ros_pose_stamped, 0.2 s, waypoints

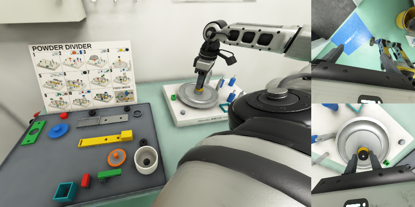R 267 -540 122, 0 0 -100, -16 99 0, 36. L 215 440 197, 0 0 -100, 0 -100 0, 110. Base. Head -47 42. Camera 97 -61 423, 51 -55 -67, -73 -68 0
right_pose: {position: {x: 0.2674, y: -0.5395, z: 0.1215}, orientation: {x: 0.079, y: -0.997, z: 0.001, w: 0.001}}
right_gripper: {position: 0.0359}
left_pose: {position: {x: 0.2153, y: 0.4400, z: 0.1974}, orientation: {x: -1.000, y: 0.000, z: 0.000, w: 0.001}}
left_gripper: {position: 0.1100}
base: {forward: 0.0000, left: 0.0000, turn_left: 0.000}
head: {pan: -0.823, tilt: 0.732}

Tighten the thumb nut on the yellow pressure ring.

right_pose: {position: {x: 0.2674, y: -0.5395, z: 0.1216}, orientation: {x: 0.303, y: -0.953, z: 0.001, w: 0.001}}
left_pose: {position: {x: 0.2150, y: 0.4399, z: 0.1975}, orientation: {x: -1.000, y: 0.000, z: 0.000, w: 0.001}}
